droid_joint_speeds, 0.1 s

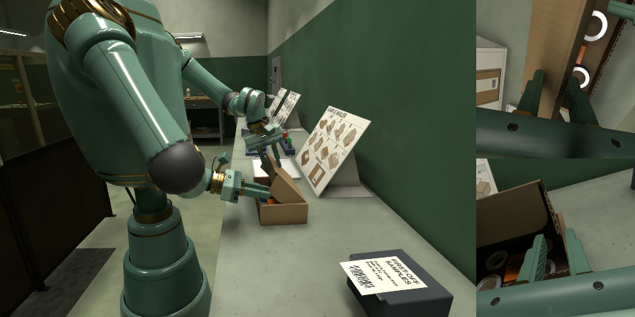R joints 39 28 -111 106 -7 -116 153, 366 -103 100, 97 0 -25, -1 -100 -3, 24. L joints 50 12 -76 102 73 -121 33, 399 5 142, 31 2 -95, -95 -5 -31, 29. Torso joints 481. Base. Camera 314 -765 419, -3 95 -31, 100 2 -3

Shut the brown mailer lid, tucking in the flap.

[0.34, 0.59, -0.50, 0.52, -0.03, -0.26, -0.68, 0.78, -0.03, -0.01, -0.12, 0.06, -0.19, -0.07, 0.10, 0.74, 0.000, 0.000, 0.000, 0.00]
